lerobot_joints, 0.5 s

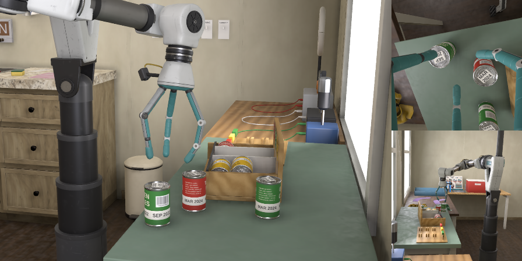R joints 66 80 -85 133 72 -90 8, 373 -400 140, -8 -17 -98, 68 71 -18, 78, tips 0 -45 199, 39 23 200, -40 23 200. Torso joints 497. Base. Camera 615 -1497 441, -16 96 -21, 99 16 1
{"j1.pos": 66.2, "j2.pos": 79.6, "j3.pos": -85.0, "j4.pos": 133.3, "j5.pos": 72.0, "j6.pos": -90.4, "j7.pos": 8.4, "grip.pos": 45, "thumb_x.pos": 0.0, "thumb_y.pos": -45.1, "thumb_z.pos": 199.5, "index_x.pos": 38.7, "index_y.pos": 22.5, "index_z.pos": 199.7, "middle_x.pos": -39.9, "middle_y.pos": 23.1, "middle_z.pos": 200.1, "t1.pos": 497.1, "forward.pos": 0.0, "left.pos": 0.0, "turn_left.pos": 0.0}

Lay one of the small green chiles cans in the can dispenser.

{"j1.pos": 63.7, "j2.pos": 84.1, "j3.pos": -86.9, "j4.pos": 131.9, "j5.pos": 66.2, "j6.pos": -89.9, "j7.pos": -17.8, "grip.pos": 45, "thumb_x.pos": 0.0, "thumb_y.pos": -44.5, "thumb_z.pos": 199.5, "index_x.pos": 38.5, "index_y.pos": 22.6, "index_z.pos": 199.7, "middle_x.pos": -40.4, "middle_y.pos": 23.1, "middle_z.pos": 200.1, "t1.pos": 497.1, "forward.pos": 0.0, "left.pos": 0.1, "turn_left.pos": 0.0}
